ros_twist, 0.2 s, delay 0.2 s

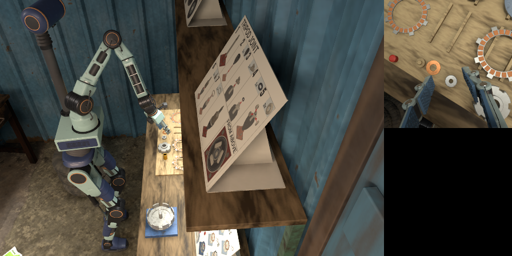R 443 85 888, 29 23 -93, 62 -78 0, 58. Base. Camera 434 -1378 2135, 9 75 -65, 99 -14 -2

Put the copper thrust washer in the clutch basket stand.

twist: {linear: {x: 0.006, y: 0.043, z: -0.025}, angular: {x: 0.03, y: -0.05, z: 0.71}}
gripper: {position: 0.058}
cmd_vel: {linear: {x: 0.000, y: 0.000}, angular: {z: 0.00}}
